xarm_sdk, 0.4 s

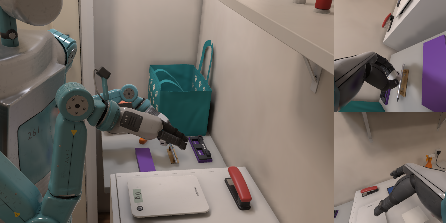R 470 -46 1097, 24 72 -65, 96 -29 4, 96, tips 15 -12 123, 21 106 124, 4 106 125. L 387 453 788, 28 22 -93, -92 35 -19, 23, tips 16 -28 124, 24 -66 125, 7 -65 125. Base. Camera 618 -782 1530, -16 88 -44, 98 21 7
right.set_servo_cartesian([470.0, -46.4, 1097.1, 176.7, -49.2, 75.8])
right.set_gripper_position(850)
right.move_thumb(15.0, -12.0, 123.1)
right.move_index(21.2, 105.6, 124.2)
right.move_middle(4.1, 106.3, 125.3)
left.set_servo_cartesian([387.1, 453.0, 787.8, -168.5, 17.5, -107.2])
left.set_gripper_position(201)
left.move_thumb(15.7, -27.7, 123.9)
left.move_index(23.9, -65.6, 125.2)
left.move_middle(6.7, -65.1, 125.4)
base.move(0.0, 0.0, 0.0)

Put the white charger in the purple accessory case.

right.set_servo_cartesian([469.8, -46.4, 1097.2, 176.7, -49.2, 75.8])
left.set_servo_cartesian([452.2, 526.4, 784.3, -163.6, 22.4, -83.5])
left.set_gripper_position(69)
left.move_thumb(17.1, -46.1, 118.0)
left.move_index(22.7, -56.7, 122.9)
left.move_middle(6.1, -55.4, 121.9)
base.move(-0.2, 0.1, 0.0)
